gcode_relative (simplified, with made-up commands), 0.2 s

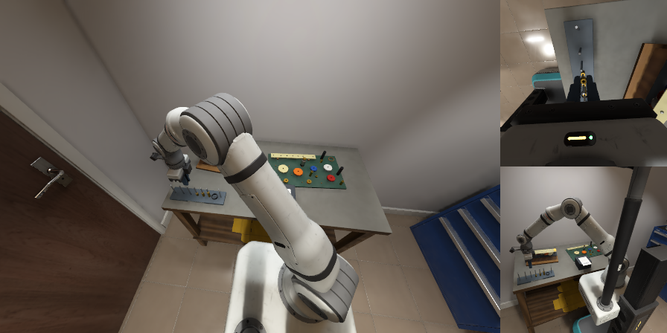R 380 500 125, 0 -1 -100, 100 2 0, 11. Base. Head 8 51. Camera -1 161 746, 63 8 -77, 13 -99 0

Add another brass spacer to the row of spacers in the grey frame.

G91 G1 X-3.3 Y6.5 Z-11.7 A0.0 B0.0 C0.0 S0.5
